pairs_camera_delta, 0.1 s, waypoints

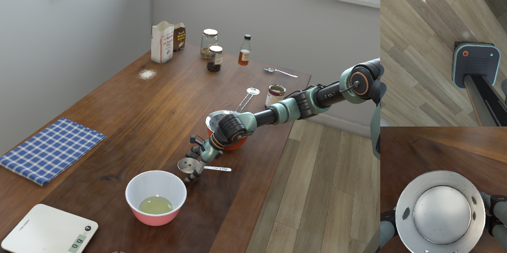R -5 152 1251, -60 63 48, 2 -60 80, 71, tips 0 -48 145, 12 40 146, -12 41 146. L 464 333 541, -7 80 60, -35 -58 73, 126, tips 0 75 145, 12 -74 147, -12 -74 147. Camera 899, 7 -80 -60

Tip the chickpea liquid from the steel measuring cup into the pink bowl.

R: position x=+0 y=+0 z=+0 rotation rx=-0.3 ry=+0.3 rz=+0.2 grip=-14 thumb thumb_x=+0 thumb_y=+24 thumb_z=-3 index index_x=+0 index_y=-20 index_z=-3 middle middle_x=+0 middle_y=-19 middle_z=-3 | L: position x=+1 y=+0 z=+0 rotation rx=+0.0 ry=+0.0 rz=+0.1
